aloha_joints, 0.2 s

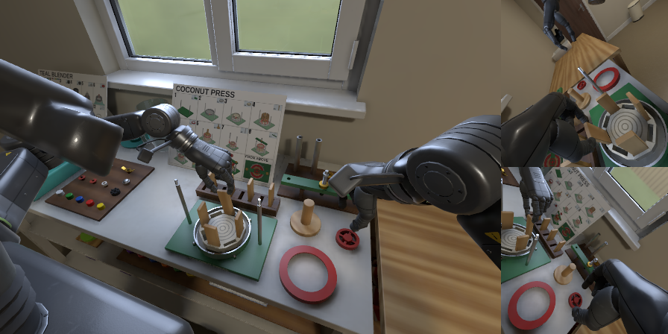R joints 119 81 -68 127 -81 82 -156, 415 -285 958, 0 0 -100, 90 44 0, 21, tips 15 22 124, 15 72 125, 6 43 74, -10 40 66, -21 39 60. L joints 107 39 -83 107 111 -54 -25, 473 8 869, 3 -16 -99, -2 99 -16, 16, tips 15 -26 124, 15 -67 125, 6 -45 63, -10 -43 56, -22 -42 51. Torso joints 127. Base. Camera 113 -221 1288, 71 29 -64, 35 -94 -4
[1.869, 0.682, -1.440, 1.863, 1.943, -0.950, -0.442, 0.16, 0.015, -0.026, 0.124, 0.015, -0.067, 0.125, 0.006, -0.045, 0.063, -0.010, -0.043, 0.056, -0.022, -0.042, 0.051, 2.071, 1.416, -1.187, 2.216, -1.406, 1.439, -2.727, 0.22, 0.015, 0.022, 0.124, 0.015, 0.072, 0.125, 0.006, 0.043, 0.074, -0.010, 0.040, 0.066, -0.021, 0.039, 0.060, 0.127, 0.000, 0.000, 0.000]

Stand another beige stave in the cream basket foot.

[1.893, 0.647, -1.462, 1.850, 1.918, -0.978, -0.406, 0.00, 0.016, -0.040, 0.120, 0.017, -0.053, 0.121, 0.006, -0.044, 0.063, -0.010, -0.043, 0.056, -0.021, -0.042, 0.051, 2.071, 1.415, -1.187, 2.216, -1.406, 1.439, -2.726, 0.22, 0.015, 0.021, 0.125, 0.015, 0.072, 0.126, 0.006, 0.044, 0.074, -0.010, 0.040, 0.065, -0.021, 0.039, 0.059, 0.127, 0.000, 0.000, 0.000]
